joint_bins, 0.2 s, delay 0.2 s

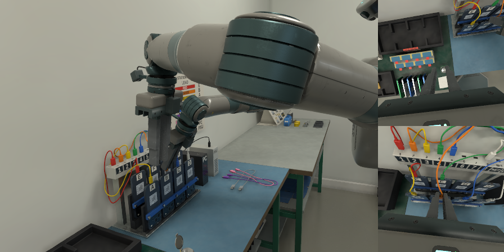R joints 83 -6 -85 73 -130 88 -98, 727 158 210, 52 -3 -85, -6 -100 0, 12. L joints 124 67 -111 109 -80 89 -140, 556 431 347, 14 0 -99, -1 -100 0, 27. Torso joints 704. Base. Camera 159 961 566, 49 -85 -21, -87 -49 -5

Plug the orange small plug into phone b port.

127 127 128 125 127 126 126 0 128 128 128 128 128 128 128 55 128 128 128 128
